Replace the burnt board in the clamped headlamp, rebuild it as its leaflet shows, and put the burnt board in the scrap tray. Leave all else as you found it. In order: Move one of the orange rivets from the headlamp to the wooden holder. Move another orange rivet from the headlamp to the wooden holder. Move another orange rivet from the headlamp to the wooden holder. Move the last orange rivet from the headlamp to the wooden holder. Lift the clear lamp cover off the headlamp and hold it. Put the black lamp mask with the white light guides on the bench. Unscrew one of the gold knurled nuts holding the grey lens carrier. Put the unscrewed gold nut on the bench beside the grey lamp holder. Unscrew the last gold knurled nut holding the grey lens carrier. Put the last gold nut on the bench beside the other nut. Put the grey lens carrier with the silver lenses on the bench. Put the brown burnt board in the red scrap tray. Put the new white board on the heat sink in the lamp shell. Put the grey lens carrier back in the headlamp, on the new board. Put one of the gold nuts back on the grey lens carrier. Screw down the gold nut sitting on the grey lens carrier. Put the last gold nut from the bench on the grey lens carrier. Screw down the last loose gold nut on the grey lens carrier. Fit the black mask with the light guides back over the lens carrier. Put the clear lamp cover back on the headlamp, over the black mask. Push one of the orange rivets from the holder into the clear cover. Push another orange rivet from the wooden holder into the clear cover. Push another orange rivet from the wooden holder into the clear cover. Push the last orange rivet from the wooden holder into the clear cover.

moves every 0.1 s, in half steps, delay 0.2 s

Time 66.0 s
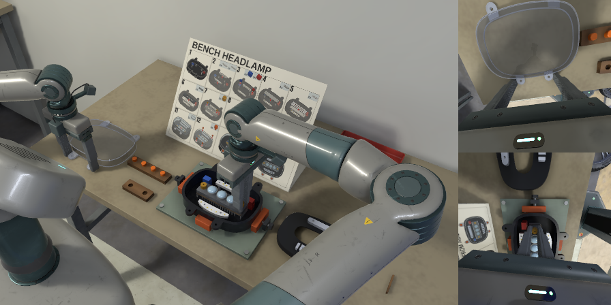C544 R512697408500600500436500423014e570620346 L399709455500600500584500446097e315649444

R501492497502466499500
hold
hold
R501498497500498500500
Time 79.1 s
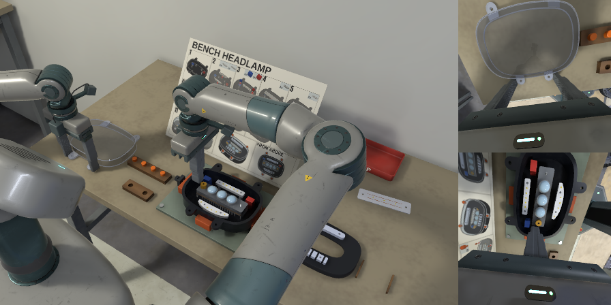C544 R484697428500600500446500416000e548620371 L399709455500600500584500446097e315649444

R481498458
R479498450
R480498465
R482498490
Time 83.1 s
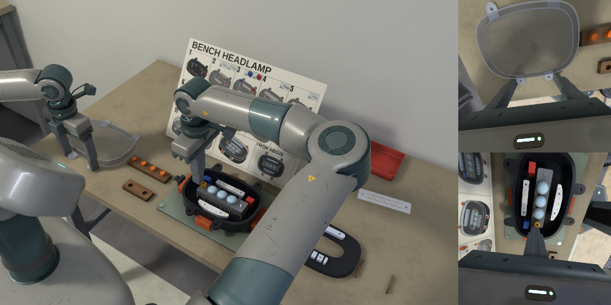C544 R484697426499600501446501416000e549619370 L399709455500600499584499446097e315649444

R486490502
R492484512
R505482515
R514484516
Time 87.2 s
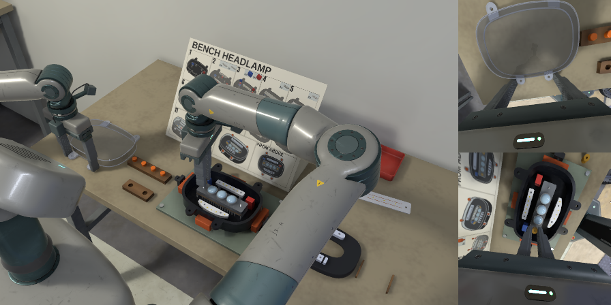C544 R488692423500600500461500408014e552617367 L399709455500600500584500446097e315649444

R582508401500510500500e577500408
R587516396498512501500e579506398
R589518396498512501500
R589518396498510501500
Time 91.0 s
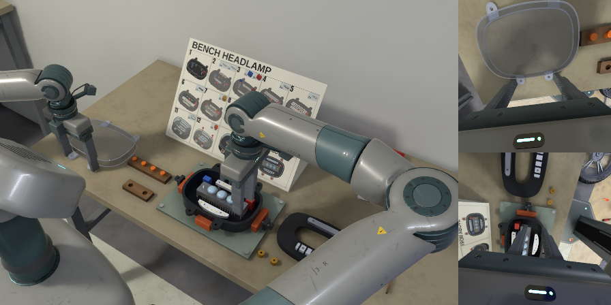C544 R511686401500600499446499416038e572614339 L399709455500600500584500446097e315649444

R454522558e457508564
R474546534
R488562512
R496568502
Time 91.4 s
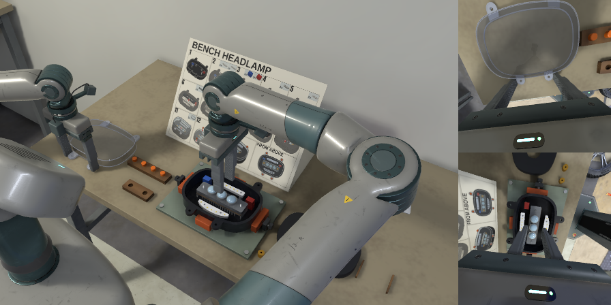C544 R501686415500600499446499416038e561613354 L399709455500600500584500446097e315649444

R499560498
R501548497
R499528498
R501514497
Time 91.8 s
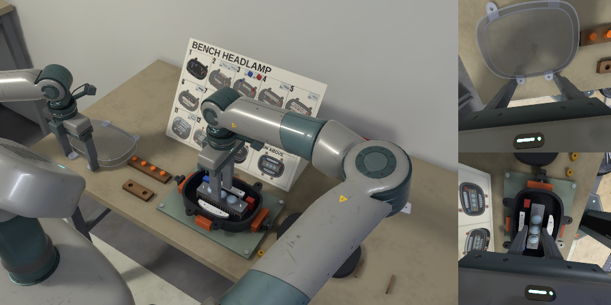C544 R500697416500600500446500416038e561618358 L399709455500600500584500446097e315648444

hold
hold
hold
R499498498502500499462
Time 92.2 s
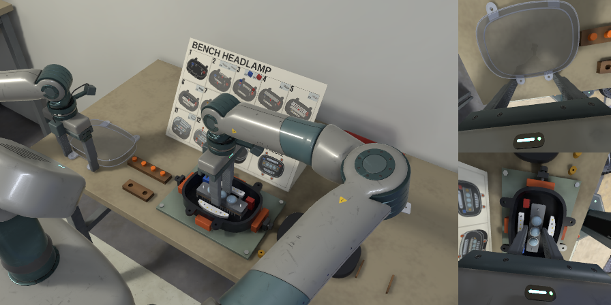C544 R500700416500600500446500416038e561620358 L399709455500600500584500446097e315649444

hold
hold
hold
hold
hold
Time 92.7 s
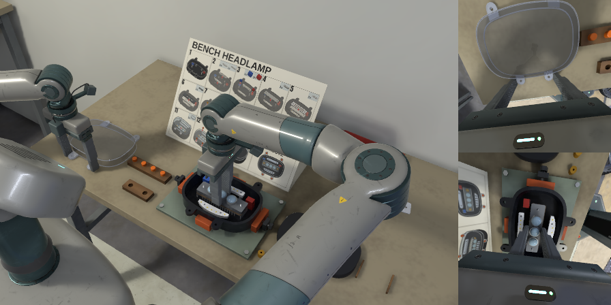C544 R500700416500600500446501416033e561620358 L399709455500600500584500446097e315649444

R501484497
R501468497
R502440495
R508422488
R529432463
R553456434e542478428
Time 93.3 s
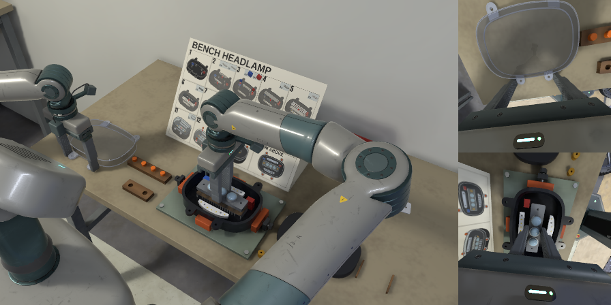C544 R500696416500600500446500416033e561618358 L399709455500600500584500446097e315649444

R576486410e562496405
R588504398e570510393
R590514393e569520387
R590520393e565526382
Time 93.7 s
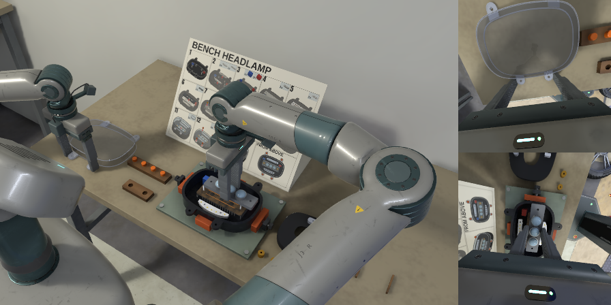C544 R507688408500600501446501416033e567614347 L399709455500600500584499446097e315649444

R590522393e561532378
R590520393e554532372
R590520393e547536368
R589520391e541538363
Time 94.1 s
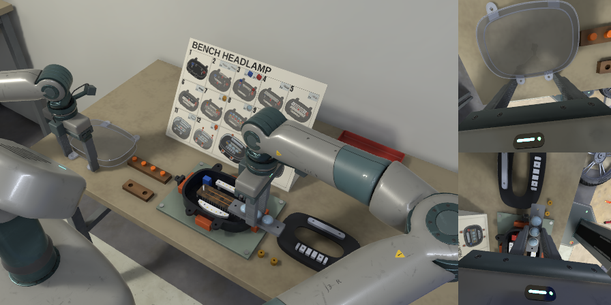C544 R520690393500600501446501416033e578617327 L399709455500600500584500446097e315649444

R590520393e533542360
R589524396e523542362
R576540410
R558556429
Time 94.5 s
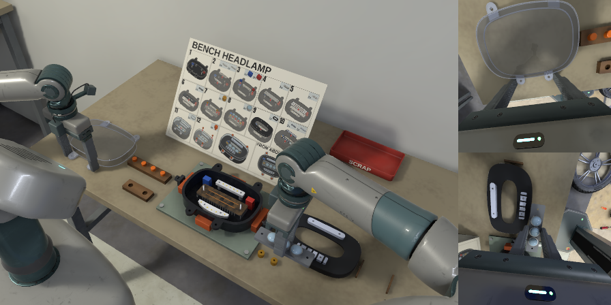C544 R536694374500600501446501416033e586624304 L399709455500600500584500446097e315649444

R533560456
R516552477
R505538491
R501528497
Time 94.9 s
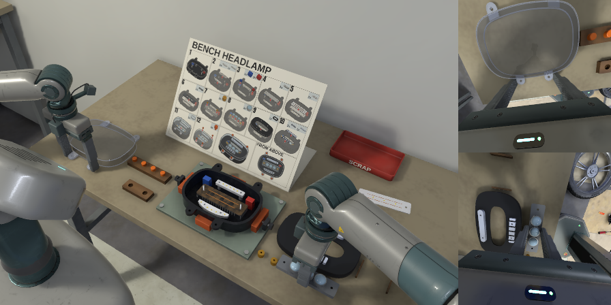C544 R547702361500600501446501416033e588632287 L399709455500600500584500446097e315649444

R499516498
hold
hold
hold
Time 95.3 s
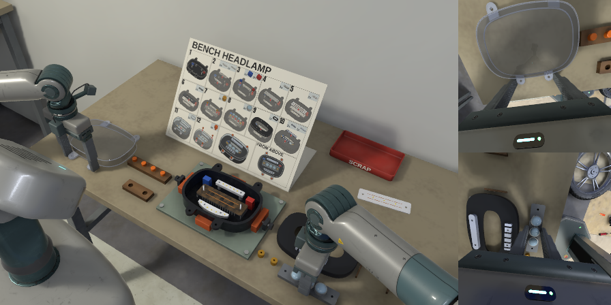C544 R548708361500600500446501416033e589635286 L399709455500600500584500446097e315649444

hold
hold
R499500498
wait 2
R500500500500500500510
R500500500500500500508
hold
R499500498
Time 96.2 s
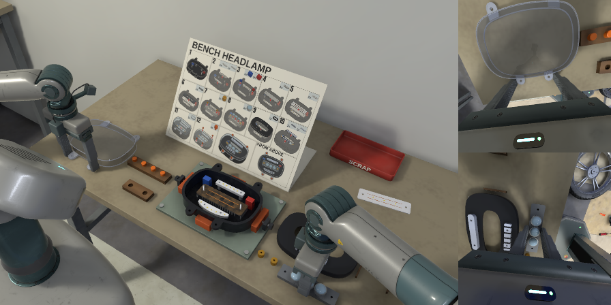C544 R548708361500600500446500416033e589635286 L399709455500600500584500446097e315649444

hold
hold
R499492498
R499480498
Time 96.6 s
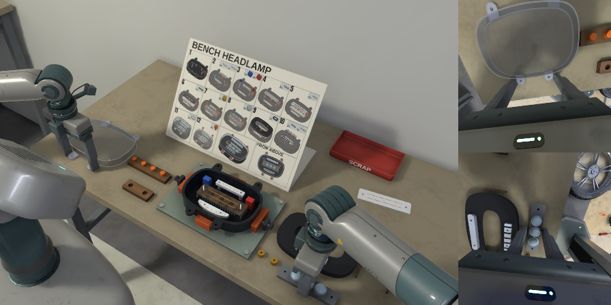C544 R548708361500600500446500416041e589635287 L399709455500600500584500446097e315649444

R499458498
R499432498
R488420512e491454515
R468422532e488444550
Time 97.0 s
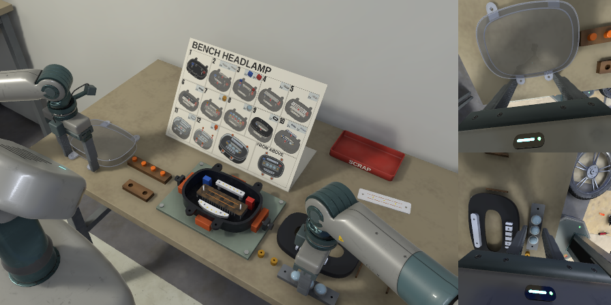C544 R548705361500600500446500416041e589634286 L399709455500600500584500446097e315649444

R445438558
R429456581
R417474593
R413482597e469460639
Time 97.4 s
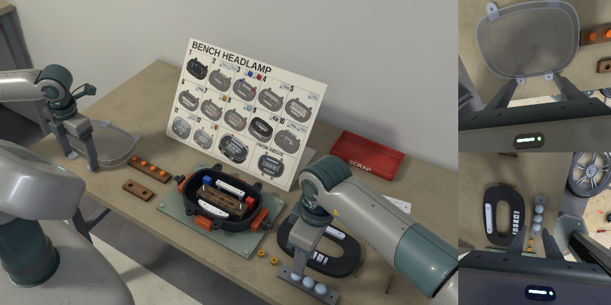C544 R544694365500600501446501416041e587626292 L399709455500600500584500446097e315649444

R411484598e460462639
R411484598e454466635
R411486598e448472632
R409486599e442478628
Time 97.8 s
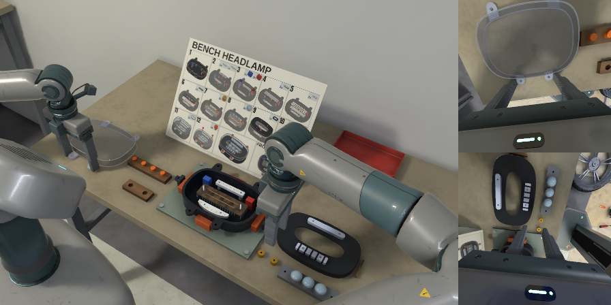C544 R528690383501600500446500416041e583619315 L399709455500600500584500446097e315649444

R411486598e436482624
R412486600e431484618
R415490594
R423498586
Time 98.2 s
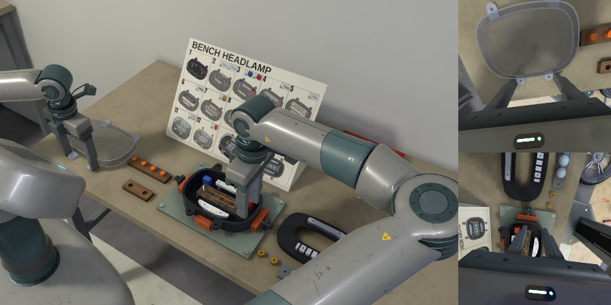C544 R513687400500600500446500416041e573614336 L399709455500600500584500446097e315649444

R438514566
R460538542
R479556521
R493566508
